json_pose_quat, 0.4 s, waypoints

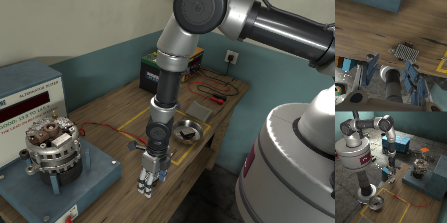R 411 120 59, 0 0 -100, 0 -100 0, 72. Camera 160 561 723, 38 -72 -58, -83 -54 12
{"arm": {"position": [0.411, 0.120, 0.059], "rotation": [0.002, 1.000, -0.002, 0.001], "gripper": 0.072}}

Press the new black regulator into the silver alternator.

{"arm": {"position": [0.420, 0.109, 0.060], "rotation": [0.003, 1.000, -0.003, 0.000]}}
